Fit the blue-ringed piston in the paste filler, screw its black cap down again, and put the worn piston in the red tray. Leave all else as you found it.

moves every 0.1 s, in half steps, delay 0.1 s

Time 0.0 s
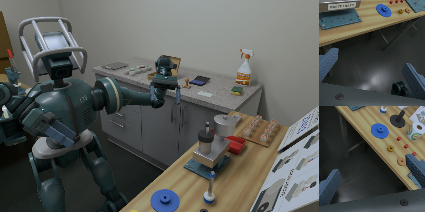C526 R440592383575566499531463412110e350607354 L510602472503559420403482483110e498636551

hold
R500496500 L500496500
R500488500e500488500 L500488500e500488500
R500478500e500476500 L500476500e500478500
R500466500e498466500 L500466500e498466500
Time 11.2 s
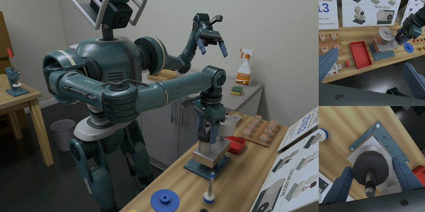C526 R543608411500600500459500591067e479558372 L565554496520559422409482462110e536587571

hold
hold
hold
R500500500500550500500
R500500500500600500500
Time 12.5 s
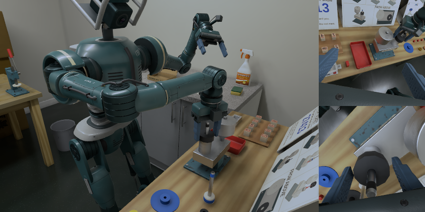C526 R543608411500600500598500519067e479557372 L565554496520559422409482462110e536587571

R500500500500624500500
R500500500500626500500
R500500500500624500500
R500500500500624500500
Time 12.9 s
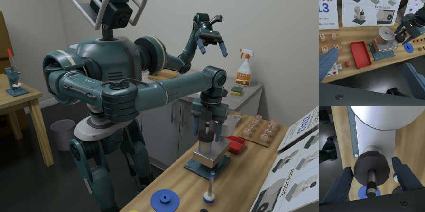C526 R543608411500600501576501435067e479557372 L565554496520559422409482462110e536587571

R500500500498624500500
R500500500498624500500
R500500502500622500500
R500500500500622500500
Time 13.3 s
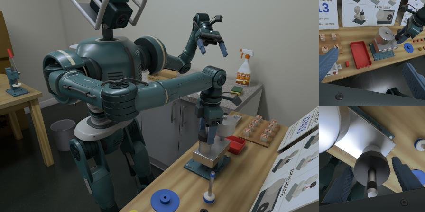C526 R543608411500600500507500400067e479557372 L565554496520559422409482462110e536587571

R500500500500624500500
R500500500500624500500
R500500500500624500500
R500500500500624502500
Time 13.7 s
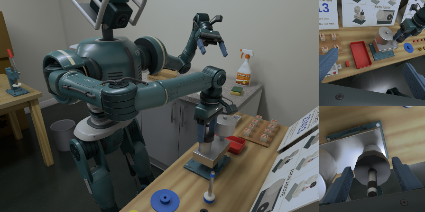C526 R543608411500600501420501440067e479556372 L565554496520559422409482462110e536587571

R500500500500624502500
R500500500498622500500
R500498500498622500500
R500498500500614500460e498486500
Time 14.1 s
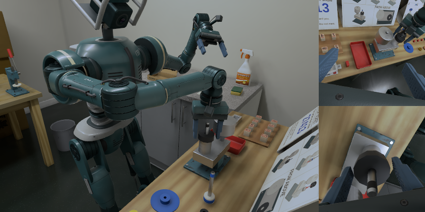C526 R543608411500600501401500514067e479556372 L565554496520559422409482462110e536587571

R500500500500576500460
R500502500500530500460
R500500500500506502460
R500500500500500500490
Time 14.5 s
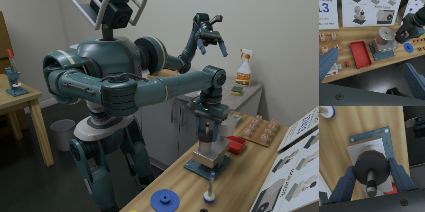C526 R543608411501600500424500565055e479554372 L565554496520559422409482462110e536587571

R500500500500500500490
R500500500500500500490
hold
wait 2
R500500500500450500500
